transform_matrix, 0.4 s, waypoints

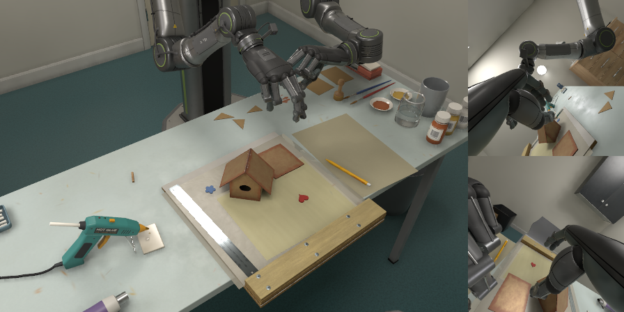R 735 -280 923, 35 -1 -94, 94 -1 35, 99, tips 18 -3 148, 28 114 149, 7 114 149, -12 48 79, -26 47 71. L 642 -178 905, 1 -74 -68, 33 64 -69, 20, tips 18 -37 148, 28 -75 149, 7 -75 149, -12 -48 78, -26 -46 71. Camera 1375 -867 1557, -61 42 -68, 57 82 0
right matrix: 0.009 0.936 0.352 0.735 1.000 -0.006 -0.009 -0.280 -0.006 0.352 -0.936 0.923; gripper: 0.099; thumb: 0.018 -0.003 0.148; index: 0.028 0.114 0.149; middle: 0.007 0.114 0.149; ring: -0.012 0.048 0.079; little: -0.026 0.047 0.071
left matrix: -0.944 0.329 0.009 0.642 0.216 0.640 -0.737 -0.178 -0.248 -0.694 -0.675 0.905; gripper: 0.020; thumb: 0.018 -0.037 0.148; index: 0.028 -0.075 0.149; middle: 0.007 -0.075 0.149; ring: -0.012 -0.048 0.078; little: -0.026 -0.046 0.071

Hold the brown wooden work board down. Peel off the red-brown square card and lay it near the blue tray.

right matrix: 0.008 0.936 0.352 0.735 1.000 -0.005 -0.008 -0.280 -0.006 0.352 -0.936 0.923; ring: -0.012 0.048 0.078; little: -0.025 0.047 0.071
left matrix: -0.909 0.415 0.026 0.640 0.276 0.648 -0.710 -0.204 -0.311 -0.638 -0.704 0.897; index: 0.028 -0.074 0.150
